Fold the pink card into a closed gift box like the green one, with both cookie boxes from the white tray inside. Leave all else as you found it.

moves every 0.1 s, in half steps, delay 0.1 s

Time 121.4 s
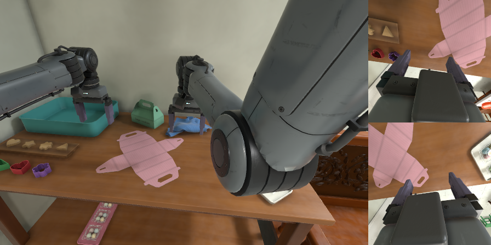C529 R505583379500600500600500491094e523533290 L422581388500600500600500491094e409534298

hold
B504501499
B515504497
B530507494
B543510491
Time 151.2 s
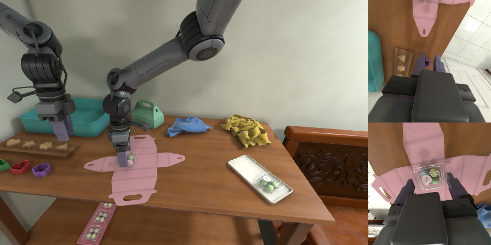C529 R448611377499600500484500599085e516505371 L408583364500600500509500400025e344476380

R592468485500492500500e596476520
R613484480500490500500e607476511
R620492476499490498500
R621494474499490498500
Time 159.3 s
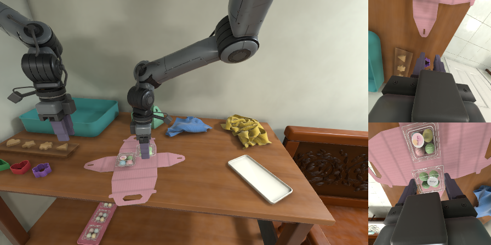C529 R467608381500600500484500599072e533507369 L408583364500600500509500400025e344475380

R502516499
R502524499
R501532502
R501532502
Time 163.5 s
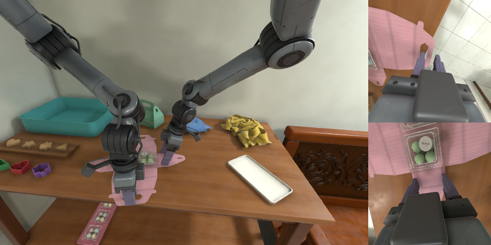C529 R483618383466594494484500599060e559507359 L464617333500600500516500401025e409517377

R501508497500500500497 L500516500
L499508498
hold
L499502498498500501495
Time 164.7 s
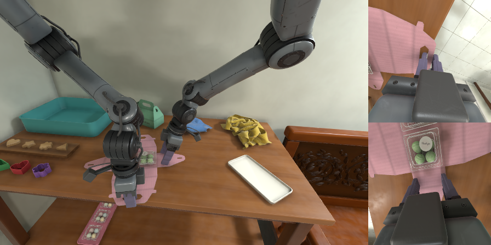C529 R483618384466594494484500599058e559507359 L464620334500600501516501401014e409518377

L499502498500500500496
hold
hold
hold
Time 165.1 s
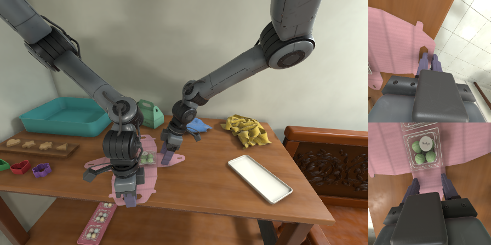C529 R483618384466594494484500599058e559507359 L464620334500600501516501401013e409518377

hold
L499498498496500500500
L499494498494500497500
L499488498491500491500
L500486500486500487500e469480527
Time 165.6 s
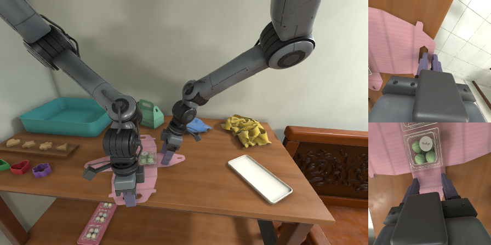C529 R483618384466594494484500599058e559507359 L464619334503600496516496401013e407516379

L498482501484498484500e457474529
L498478501481496479500e441472526
L497476504480496477500
L497474504477496476500
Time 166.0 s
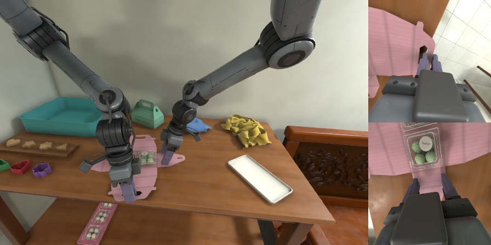C529 R483618384465594495484500599058e559507359 L464614334517597482516479403014e396511384

L498474505477496479500
L498472508474496482500
L499472510473496488500
L497472511471498493500
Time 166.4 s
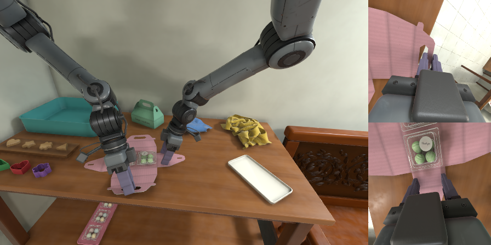C529 R483618384465594495484500599057e559507359 L464609335529589466514461409013e386507386

L496470514469500494500
L497470515468500495500
L497468520468500495500e494480515
L497468523469498494500e497482515
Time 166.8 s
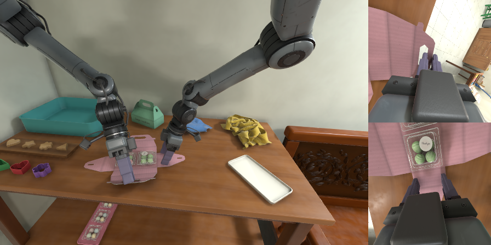C529 R483618383465594495484500599057e559507359 L463601339533575443512436424013e382502389

L497472523473498497500e499488510
L496478518480500497540
L498494505495500498540
L501510493510500501540
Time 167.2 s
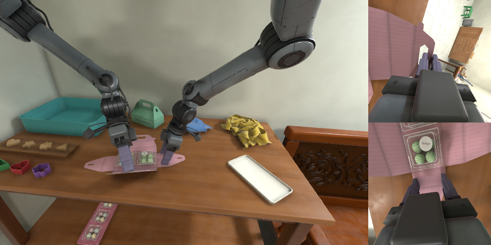C529 R483618383465594495484500599057e559507359 L463597342535565432510425434013e382500390

L502524483523502508540
L503530477529506511540
L505532476532508512540
L503534480534506515540
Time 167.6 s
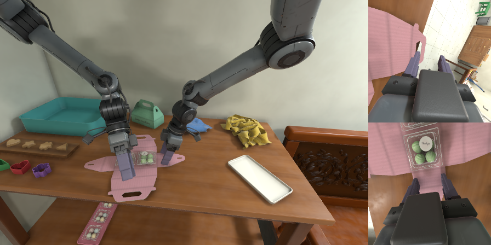C529 R483618383465594495484500599057e559507359 L464603338528579446512441420053e386502390

L502532483533506518540
L502528487530506517540
L500518496528504514529e546506500
L498510501526502510500
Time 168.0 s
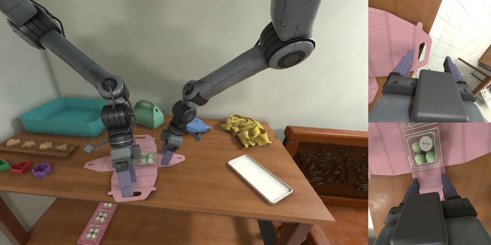C529 R483618383465594495484500599057e559507359 L464609336516592465515463408094e396505389

L498506505526502510500
L498506505530502513500
L499506507533500514500
L498506508533500514500
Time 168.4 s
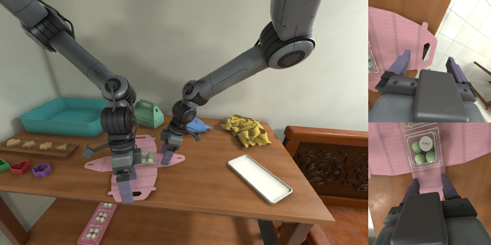C529 R483618383465594495484500599057e559507359 L464610337507599487517486402094e405507388

L498506508534502511500
L498506508534502511500e559520474
L498512508534500511500
L500520512534500508500
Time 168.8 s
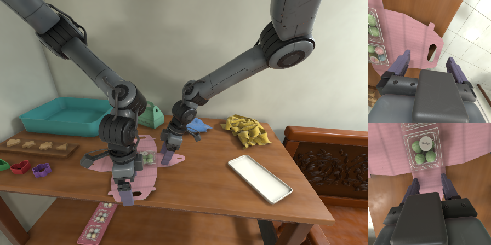C529 R483618383465594494484500599057e559507359 L463612340499599513516513402094e416512382

L495516516533500506500
L494504522529500507500
L497482520518500504500
L500464516509500500495e513494502
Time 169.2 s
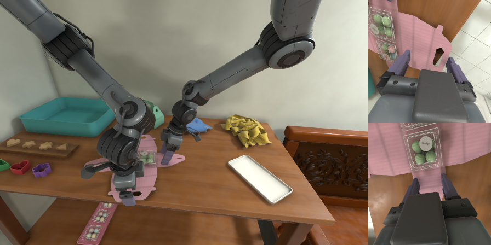C529 R483618383465594495484500599057e559507359 L463612344495595532515533407094e422517374

L499448519e555452533
L496438525e586416551
L492436534e571410552
L488440544500498504495e541418548
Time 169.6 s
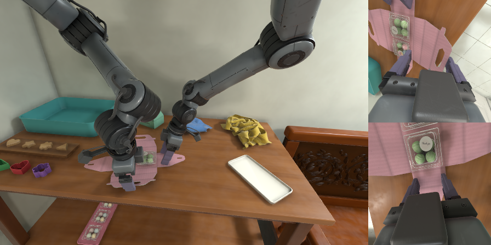C529 R483618384465594495484500599057e559507359 L463601348496594534515534407089e432507381

L486448553e504432548
L488456564501500502495e474444551
L486468574500500500500e457450549
L487478576500500500495
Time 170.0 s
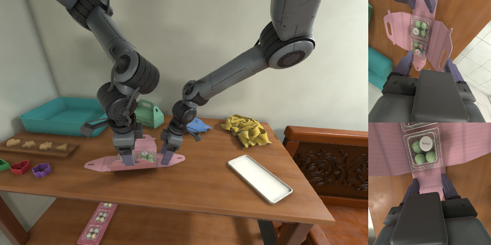C529 R483618384465594495484500599057e559507359 L460589363495594534515534407080e431489394

L487486576
L488494573500500500495
L489502566
L489508559500500500495
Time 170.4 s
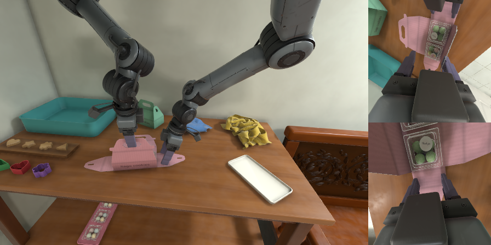C529 R483618384465594495484500599057e559507359 L457588377495594534515534407070e422483400

L491510546
L494512531500500500495e486488508
L497514504
L503514477500500500495
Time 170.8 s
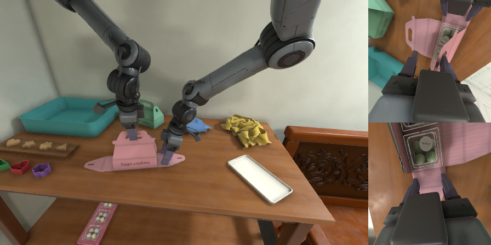C529 R483618384466594494484500599057e559507359 L456589386495594534515534407059e415479403

L505520468
L503524473
L503522480
L502520483e499526489
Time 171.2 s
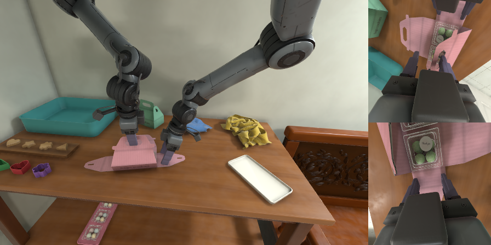C529 R483618384466594494484500599057e559507359 L457594381495594534515534407054e418484401

Le493520492
L501504497500500500497
hold
hold
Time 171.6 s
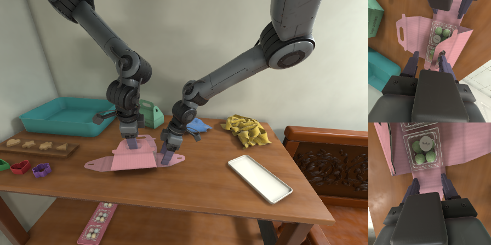C529 R483618384466594495484500599057e559507359 L457595380495594534515534407054e417487400

hold
hold
hold
L499494507
L496486514
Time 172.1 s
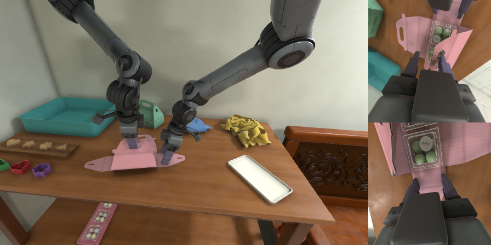C529 R483618384465594495484500599057e559507359 L457595380495594534515534407051e417486400

L497474515
L498464508498500501495
L500454496490500499500
L500450488482500496500
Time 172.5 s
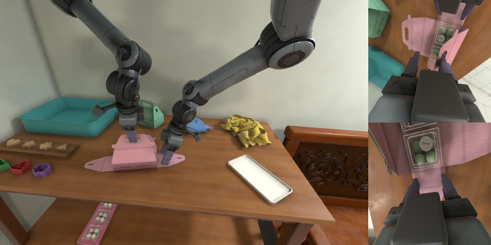C529 R483618384465594495484500599057e559507359 L457587381495595531515531406051e414481403

L498458497475500496500
L496470514470500496495e438456516
L494484538468500495495
L493500561469500494495
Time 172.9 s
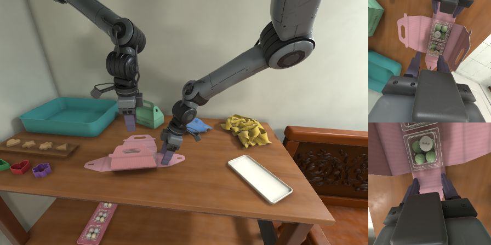C529 R483618384465594495484500599057e559507359 L456580383498599513516513402041e405474406

L488526580479500496495
L486546593490500499495
L483556597497500499495e498514497
L484558598500500500495e510514497
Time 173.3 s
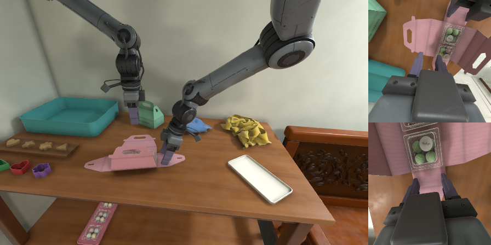C529 R483618384466594495484500599057e559507359 L453587402500600499516499401031e394472406

L484558598500500500495e520522495
L485558591502500499496
L490560563
L494562531e521554481
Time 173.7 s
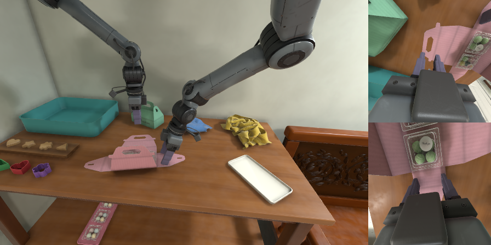C529 R483618384466594494484500599057e559507359 L450600422500600500516500401025e398478405

L498556508e516554480
L498546501e516538484
L500526500
hold
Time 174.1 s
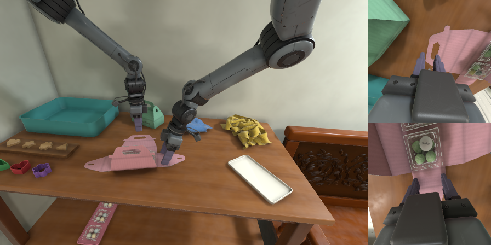C529 R483618384465594495484500599057e559507359 L450611425501600500516500401025e403488401

L497502499
hold
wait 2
L500506500
L500514500
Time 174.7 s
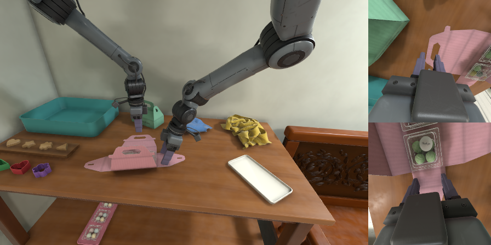C529 R483618384465594494484500599057e559507359 L449611425500600500516500401025e403488400

L502526499
L500532500
L499532498
L500524500
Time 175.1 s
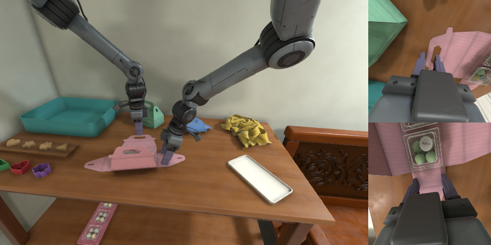C529 R483618384465594494484500599057e559507359 L450616425500600500516500401025e406492398

L502516499
L500508500
hold
L499502498500500500495
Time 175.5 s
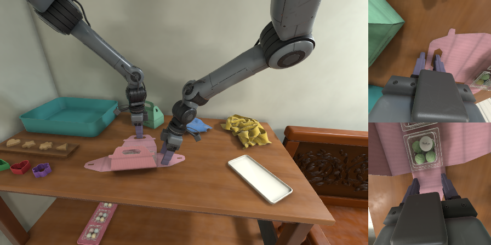C529 R483618384465594494484500599057e559507359 L450620425500600500516500401025e408495397

hold
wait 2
L499502498500500500495
hold
L498502501500500500495
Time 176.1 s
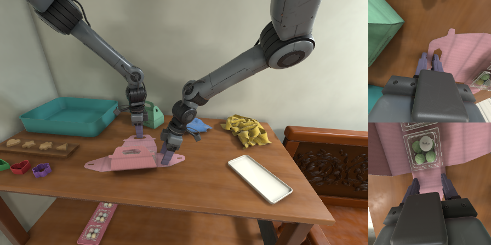C529 R483618384465594494484500599057e559507359 L450620425500600500516500401017e408495397

hold
L498502501500500500496
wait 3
L498498501503500501500
L500494500506500499500
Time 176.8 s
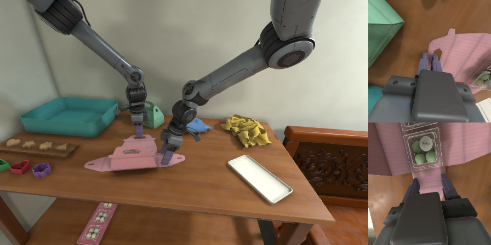C529 R483618384465594495484500599057e559507359 L450620425500600500516500401013e408495397

L499490498511500496500
L499486498517502493500
R501510497 L499482498521502488500
L498478497523502485500
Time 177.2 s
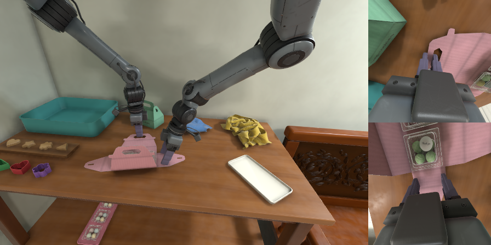C529 R483618384465594494484500599057e559507359 L450617425504599511515510402013e399492399

L500476496525504484500
L501474493528506484500e434496493
L501474493530506488500e438504487
L501474490529504491500e454504487
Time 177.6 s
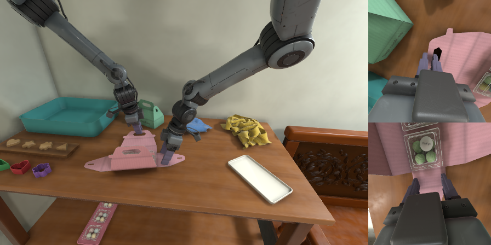C529 R483618384465594494483500599057e559507359 L450612424515594531514529405013e385491397

L500474488528502496500e468506488
L502474487529500502500e480512488
L503472485531500506500e493510492
L504468482532502505500e503506498
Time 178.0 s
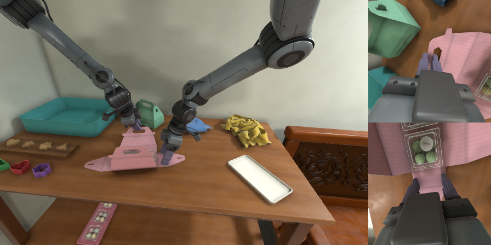C529 R483618384466594494483500599057e559507359 L450606422516584552514550415013e381493395

L503468477532502505500e517504502
L504470475530500504500
L503474477525500504500
L504482482520502503540
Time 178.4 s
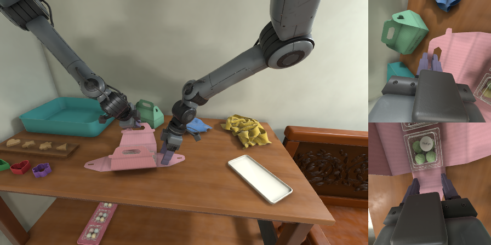C529 R483618384465594494483500599057e559507359 L451598417513569571512570430013e388492397

L502496492507502501540
L502510503491500500540
L501522513477498499540
L497530520468496500540
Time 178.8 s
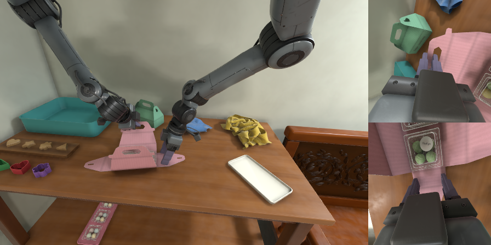C529 R483618384465594494483500599057e559507359 L451598417512569572511571430027e385494395

L494534522465494503540
L496534521466492505540
L498532517464494506540
L497528511464494506531
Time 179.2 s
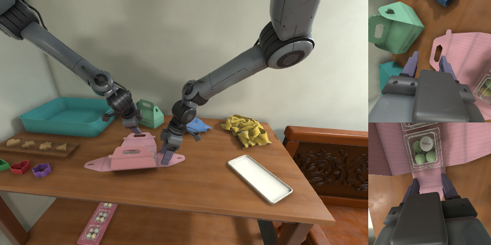C529 R483618384466594494483500599057e559507359 L450606422507585552513551415070e378502388

L497518504468496504500
L500510496471498502500
L501506493471498502500e525500509
L501506490467500502500
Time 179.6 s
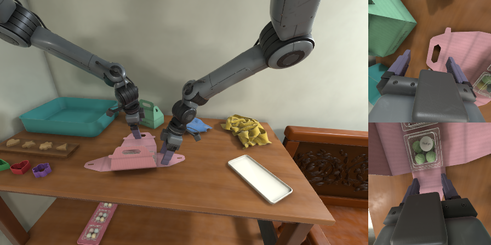C529 R483618384466594494483500599057e559507359 L450609422504595531514530406094e382504388

L502504492464500502500
L501504490464498502500
L501504490464498502500
L501506490464500502500
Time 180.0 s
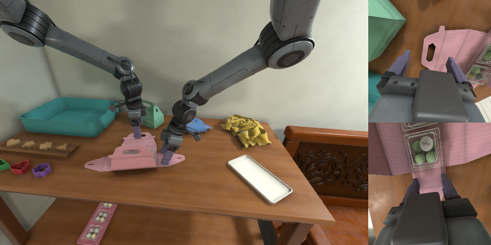C529 R483618384465594494483500599057e559507359 L450610421503600508515508401094e388504390

L500514488463500500500
L502520487464500497500
L501516481469500497500
L502504476473500497500
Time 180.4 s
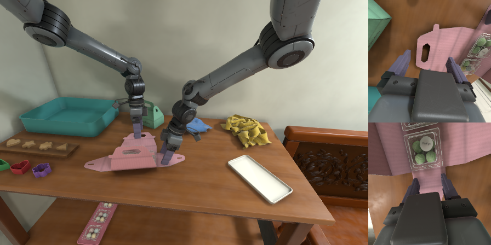C529 R483618384465594494483500599057e559507359 L451613418504597477515477404094e408503391

L502484478483500498500
L500464484491500500495
L499450478496500500500
L501440474
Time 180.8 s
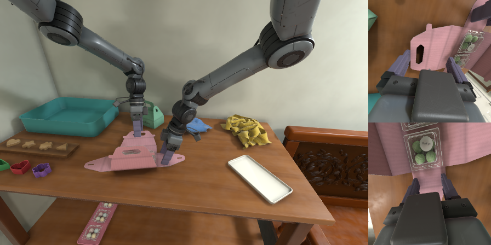C529 R483618384465594494483500599057e559507359 L452608414505594466515466407094e406502392

L503436469e431480511
L505438460500500500500e441468517
L508446445500500500495e449468515
L509458433e458472512
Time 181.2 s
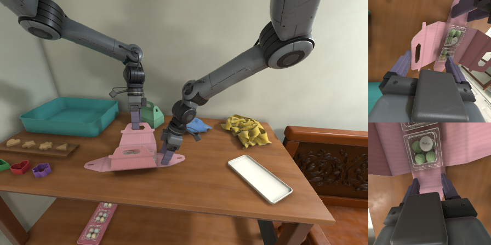C529 R483618384466594494483500599057e559507359 L453594406505594467515467407084e392496395

L510470423497500499495e469476510
L511478421e480480509
L512486422498500501495e487494501
L511494425e492510493
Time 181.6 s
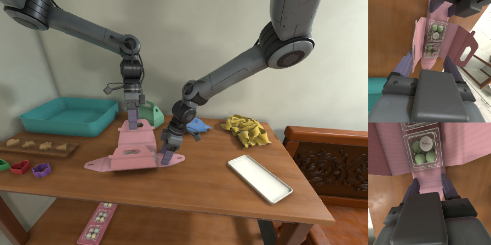C529 R483618384466594494483500599057e559507359 L455588392505594467515466407079e387493397

L511502430499500498495
L510508440
L508510452500500500495
L506514465
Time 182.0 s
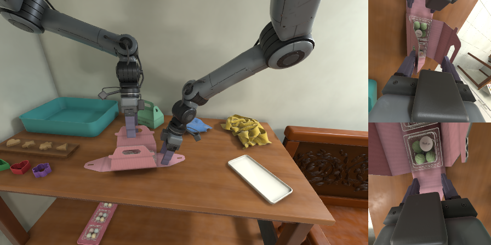C529 R483618384466594494483500599057e559507359 L457588376506594467515466407064e386496394

L502514495498502501495
L496514521
L496518530499500498495
L498524524
